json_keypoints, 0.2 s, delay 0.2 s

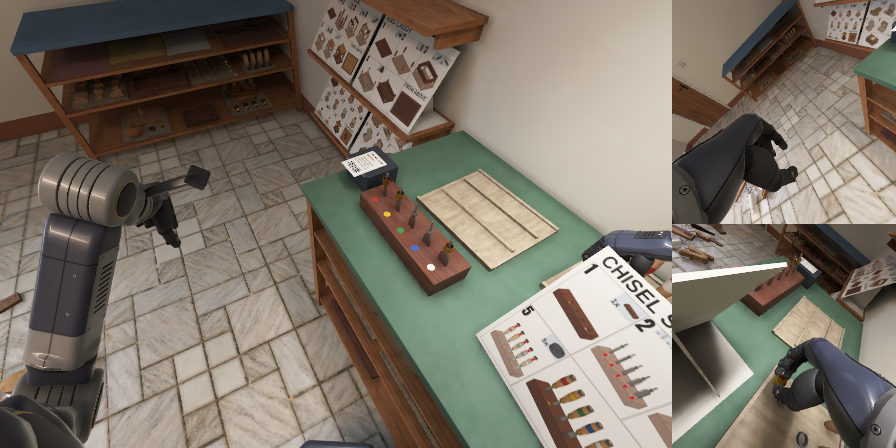R 464 -510 131, -17 3 -98, 75 66 -11, 12, tips 15 34 124, 24 60 125, 7 62 125, -10 43 56, -22 42 51. L 460 308 243, 0 0 -100, -91 -42 0, 17, tips 15 -25 125, 15 -69 126, 6 -43 74, -10 -41 66, -21 -39 59. Base. Camera 111 2 689, 65 3 -76, 4 -100 0
{"right": {"points": [485.1, -513.7, 249.5, 452.2, -520.7, 133.2, 476.1, -499.7, 129.6], "thumb": [15.5, 33.8, 124.0], "index": [24.0, 60.3, 125.2], "middle": [6.6, 61.5, 124.9], "ring": [-9.8, 42.6, 56.0], "little": [-22.0, 41.7, 51.1]}, "left": {"points": [459.9, 308.0, 363.0, 443.4, 300.2, 243.0, 476.8, 315.6, 243.1], "thumb": [15.3, -24.6, 124.7], "index": [14.9, -69.4, 125.8], "middle": [6.5, -43.2, 73.7], "ring": [-9.8, -40.7, 66.4], "little": [-21.5, -38.9, 59.3]}, "base": [0.0, 0.0, 0.000]}

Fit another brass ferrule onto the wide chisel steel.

{"right": {"points": [531.4, -429.4, 276.2, 499.0, -433.0, 160.3, 512.0, -418.0, 157.9], "thumb": [16.5, 47.8, 119.0], "index": [22.0, 52.3, 122.2], "middle": [5.6, 54.5, 121.9], "ring": [-9.8, 43.0, 55.8], "little": [-21.4, 40.9, 51.3]}, "left": {"points": [459.7, 308.1, 363.0, 443.3, 300.2, 243.0, 476.6, 315.6, 243.1], "thumb": [15.3, -23.9, 124.2], "index": [15.2, -69.8, 125.4], "middle": [6.4, -43.3, 74.0], "ring": [-9.8, -40.7, 65.9], "little": [-21.2, -39.0, 59.2]}, "base": [0.1, 0.1, 0.000]}
